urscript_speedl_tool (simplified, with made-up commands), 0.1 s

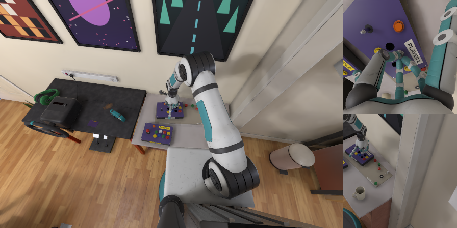R 10 901 572, 0 100 0, 99 0 11, 7, tips 0 -11 146, 111 -36 131, 8 10 146, -7 9 146, -111 -36 131. Camera 970, 0 87 48, 100 0 0

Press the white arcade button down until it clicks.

speedl(in_tool([-0.001, 0.003, 0.045, 0.00, 0.00, 0.00]), a=5)
rq_move(255)
set_thumb([0.000, 0.060, -0.034])
set_index([-0.027, 0.013, 0.027])
set_middle([-0.030, -0.043, -0.028])
set_ring([0.031, -0.043, -0.029])
set_little([0.024, 0.008, 0.024])
